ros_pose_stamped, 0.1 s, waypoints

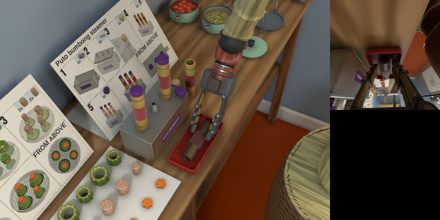R 445 21 34, -9 63 -78, -99 -14 0, 45. Camera 52 602 964, 44 -47 -77, -78 -63 -6
pose: {position: {x: 0.4447, y: 0.0212, z: 0.0342}, orientation: {x: -0.712, y: 0.616, z: 0.252, w: 0.221}}
gripper: {position: 0.0453}

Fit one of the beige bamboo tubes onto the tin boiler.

pose: {position: {x: 0.4442, y: 0.0205, z: 0.0748}, orientation: {x: -0.747, y: 0.592, z: 0.226, w: 0.200}}
